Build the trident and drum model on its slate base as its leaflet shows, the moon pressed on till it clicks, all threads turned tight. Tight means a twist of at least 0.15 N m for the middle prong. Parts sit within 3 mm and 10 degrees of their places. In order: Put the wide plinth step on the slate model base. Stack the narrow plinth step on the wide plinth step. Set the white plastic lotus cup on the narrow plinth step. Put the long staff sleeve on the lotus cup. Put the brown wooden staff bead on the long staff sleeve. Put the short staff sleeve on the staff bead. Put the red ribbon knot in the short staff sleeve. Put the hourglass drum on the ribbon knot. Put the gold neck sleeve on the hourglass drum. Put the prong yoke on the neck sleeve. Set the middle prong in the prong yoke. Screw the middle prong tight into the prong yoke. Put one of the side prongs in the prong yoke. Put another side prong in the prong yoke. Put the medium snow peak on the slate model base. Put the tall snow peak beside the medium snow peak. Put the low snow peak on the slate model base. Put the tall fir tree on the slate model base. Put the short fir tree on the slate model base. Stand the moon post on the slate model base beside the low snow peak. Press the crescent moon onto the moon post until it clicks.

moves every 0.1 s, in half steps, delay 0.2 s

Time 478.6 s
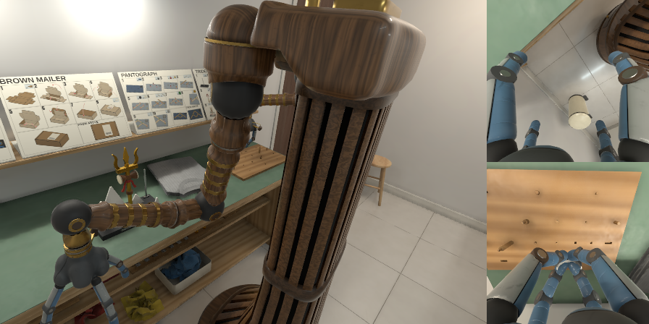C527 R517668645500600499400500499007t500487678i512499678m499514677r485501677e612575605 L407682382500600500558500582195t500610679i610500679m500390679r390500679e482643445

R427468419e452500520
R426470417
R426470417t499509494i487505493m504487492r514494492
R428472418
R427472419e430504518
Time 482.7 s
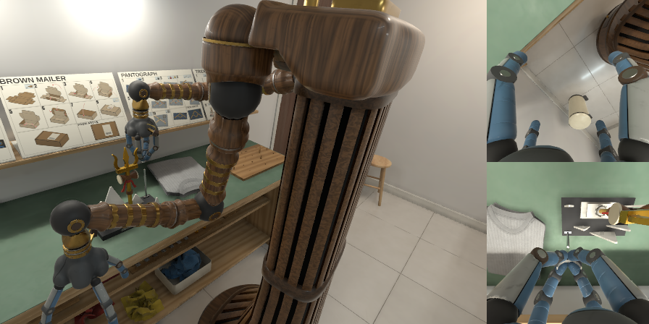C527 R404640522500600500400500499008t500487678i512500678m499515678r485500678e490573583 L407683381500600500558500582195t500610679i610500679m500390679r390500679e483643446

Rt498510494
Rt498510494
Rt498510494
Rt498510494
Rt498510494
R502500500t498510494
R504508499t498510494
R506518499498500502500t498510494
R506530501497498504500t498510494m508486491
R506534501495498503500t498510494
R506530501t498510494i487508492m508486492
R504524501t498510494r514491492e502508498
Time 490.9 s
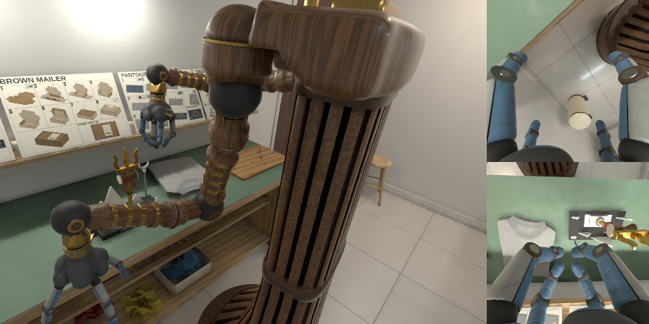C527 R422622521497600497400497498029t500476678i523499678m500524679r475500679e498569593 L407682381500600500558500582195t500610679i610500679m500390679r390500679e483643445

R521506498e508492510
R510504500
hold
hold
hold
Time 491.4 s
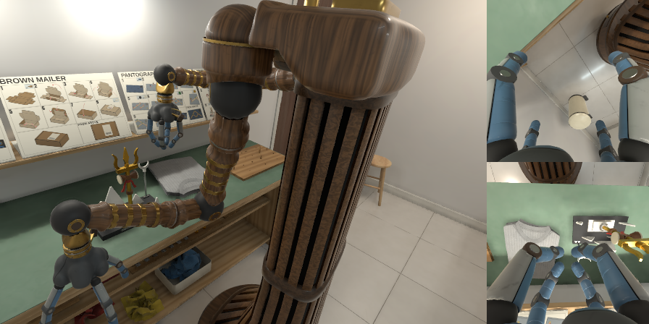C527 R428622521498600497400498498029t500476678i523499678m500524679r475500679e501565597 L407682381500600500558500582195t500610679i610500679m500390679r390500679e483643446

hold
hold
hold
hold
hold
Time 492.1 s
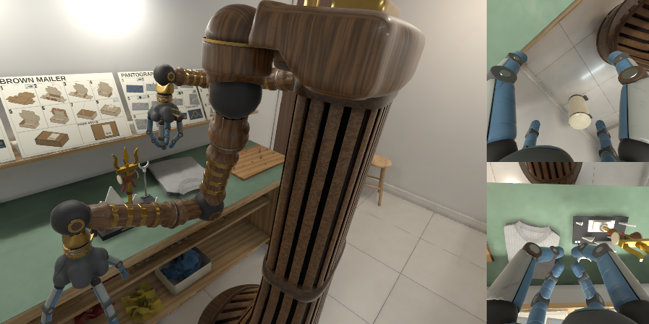C527 R428622521498600497400498498029t500476678i523499678m500524679r475500679e501565597 L407682381500600500558500582195t500610679i610500679m500390679r390500679e483643446

done
